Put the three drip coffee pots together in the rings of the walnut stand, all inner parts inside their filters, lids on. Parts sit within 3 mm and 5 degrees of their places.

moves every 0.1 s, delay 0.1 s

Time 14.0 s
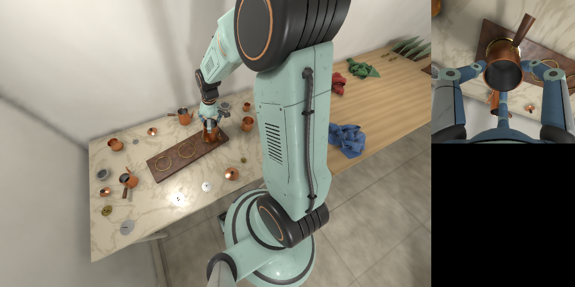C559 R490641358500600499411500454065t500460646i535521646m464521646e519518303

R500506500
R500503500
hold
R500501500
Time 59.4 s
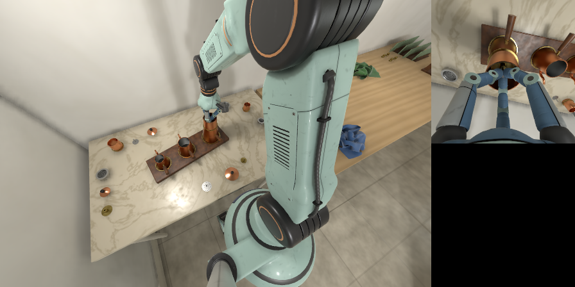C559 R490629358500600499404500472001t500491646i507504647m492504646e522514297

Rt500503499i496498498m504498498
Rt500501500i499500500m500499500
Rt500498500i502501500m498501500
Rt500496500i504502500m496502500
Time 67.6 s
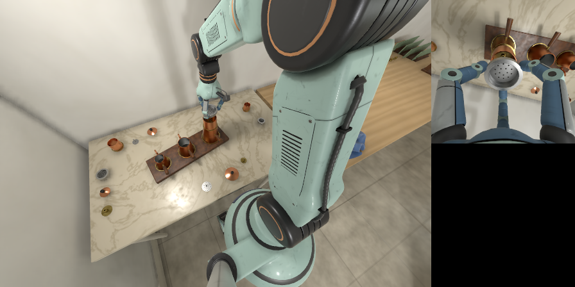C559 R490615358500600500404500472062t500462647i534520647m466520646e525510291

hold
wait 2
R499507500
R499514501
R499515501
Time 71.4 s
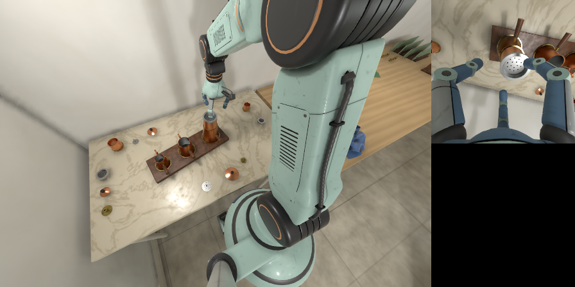C559 R497617365500600500404500472080t500452647i542524647m458524647e526512294

R535502535
R535505535
R534509535
R534512535
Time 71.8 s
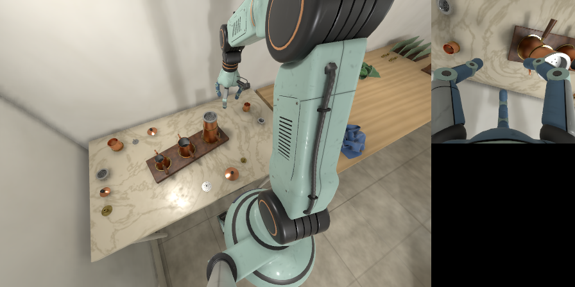C559 R512618381500600499404499472080t500452647i542524647m458524647e530516303

R533515534
R532517533
R531521532
R530524530
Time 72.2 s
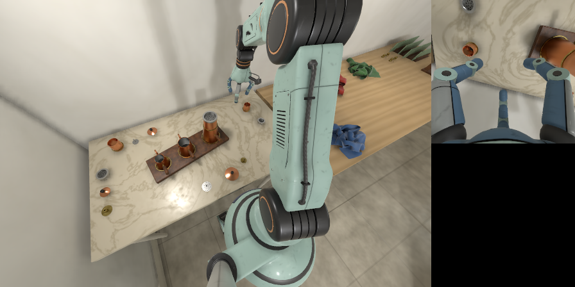C559 R526625395500600499404499472080t500452647i542524647m458524647e534524316

R529527530
R528530528
R525533526
R522534523
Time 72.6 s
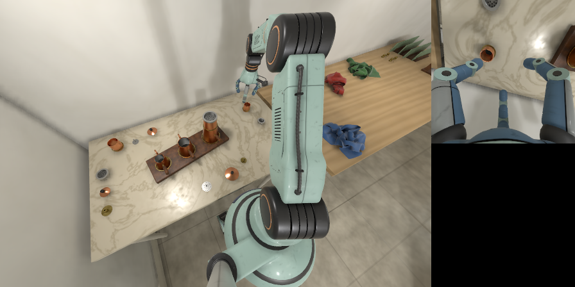C559 R539638408500600499404500472080t500452647i542524647m458524647e539537329

R518530518
R513525513
R506517506
R502512501
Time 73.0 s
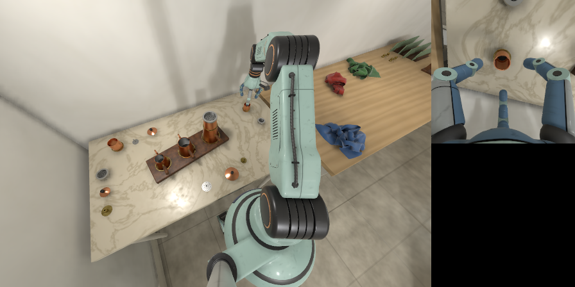C559 R546649415500600499404500472080t500452647i542524647m458524647e543549337

R500507500
hold
hold
hold
R500514499t500512500i490494500m510494500
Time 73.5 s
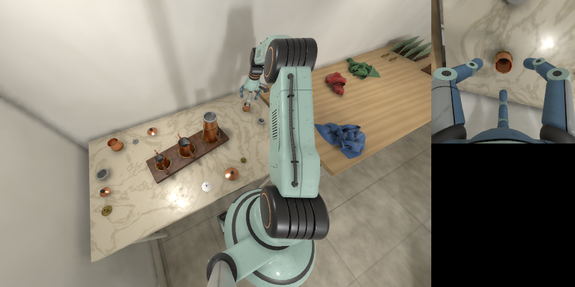C559 R546653416500600500404500472080t500452647i542524647m458524647e544551338

R500529499
R500533499t500507500i494496500m506496500
R500526500t500504499i494497499m506497499
R500515500t500502500i497498500m503498500
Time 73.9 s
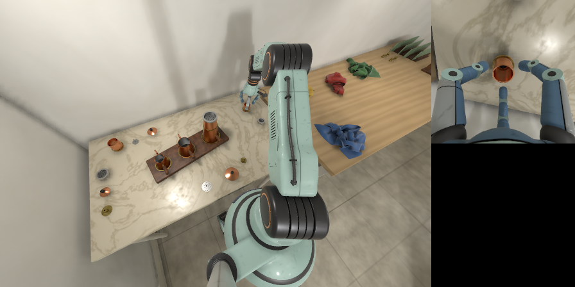C559 R546662415500600499404500472060t500463647i533519647m467519647e544556340

R500505500t500504499i495497499m505497499
Rt500499500i499500500m500500501
Rt500500501
Rt500504500i496498500m503498500
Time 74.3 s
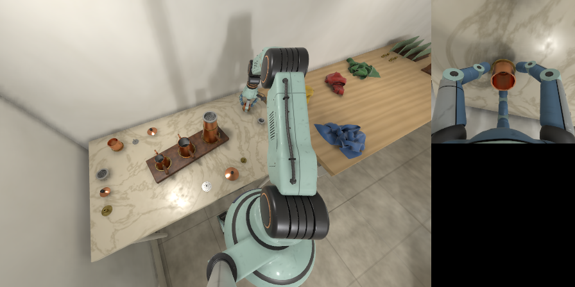C559 R546666415500600500404500472053t500465646i529517646m470517647e544558341

Rt500505500i496498500m505497500
Rt500505500i496498500
Rt500504500i496498500m504497500
Rt500505500i497498500m505497500
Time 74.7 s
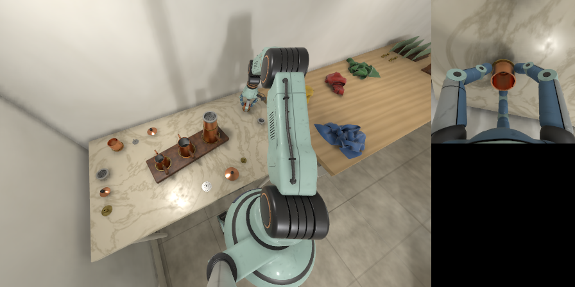C559 R546666415500600500404500472044t500470647i526515646m474515647e544558341

Rt500505500i496498500m505497500
Rt500502500i501500500m501500500
Rt500510496i487492495m513492494
Rt500520491i474485486m526485485
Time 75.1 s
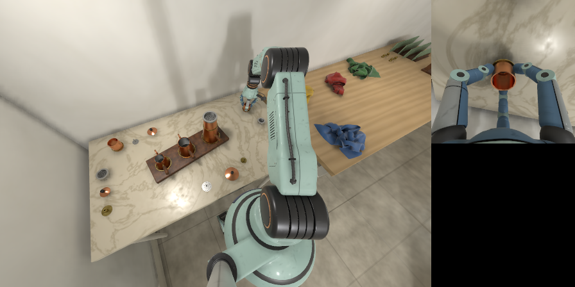C559 R546666415500600500404500472039t500473647i524514647m476514647e544558341

Rt500528485i465480477m534480476
R499498500t500524488i469482480m531482480
R493490499t500518492i476486487m525486487
R485482498
